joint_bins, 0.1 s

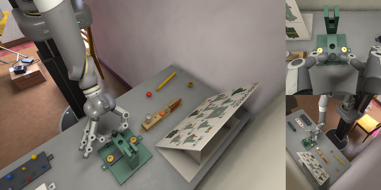R joints 2 50 1 130 13 -44 100, 590 -11 122, 61 -2 -79, -2 -100 0, 28, tips 0 -27 157, 30 118 163, 0 24 160, -30 124 158. Torso joints 912. Camera 860 -82 667, -51 39 -76, 61 79 0

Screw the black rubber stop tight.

129 129 130 128 128 125 129 47 128 128 128 128 130 126 128 128 128 128 128 128 128
